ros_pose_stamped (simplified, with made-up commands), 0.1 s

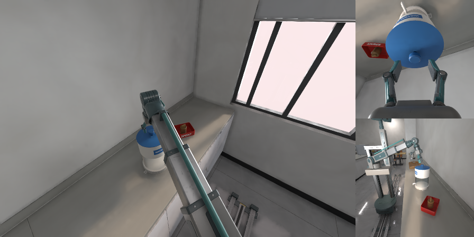R 378 668 338, 13 26 -96, -90 44 0, 65. Base. Camera 24 222 833, 63 47 -61, 60 -80 0
pose: {position: {x: 0.3777, y: 0.6680, z: 0.3381}, orientation: {x: -0.524, y: 0.839, z: 0.077, w: 0.128}}
gripper: {position: 0.0648}
base: {forward: 0.0000, left: 0.0000, turn_left: 0.000}

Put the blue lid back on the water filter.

pose: {position: {x: 0.3590, y: 0.6288, z: 0.3748}, orientation: {x: -0.524, y: 0.839, z: 0.077, w: 0.127}}
gripper: {position: 0.0903}
base: {forward: -0.0003, left: 0.0000, turn_left: 0.000}
